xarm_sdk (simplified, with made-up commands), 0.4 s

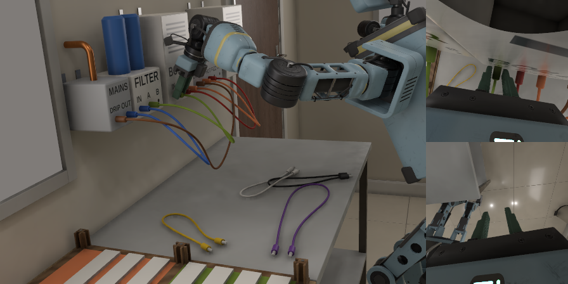R 370 -340 230, 0 1 -100, 44 -90 -1, 35. L 523 573 342, 45 16 -88, 33 -95 -1, 23. Base. Camera -553 1588 613, 66 -70 -28, -74 -67 -7
right.set_servo_cartesian([369.8, -340.3, 229.6, -179.5, -0.1, 25.8])
right.set_gripper_position(267)
left.set_servo_cartesian([522.8, 572.7, 342.5, -179.6, -28.4, 18.8])
left.set_gripper_position(175)
base.move(0.0, 0.0, 0.0)

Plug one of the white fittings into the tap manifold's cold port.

right.set_servo_cartesian([369.6, -340.1, 229.8, -179.5, -0.1, 25.8])
left.set_servo_cartesian([522.6, 573.1, 342.6, -179.8, -28.2, 18.7])
left.set_gripper_position(267)
base.move(-0.1, -0.1, 0.0)
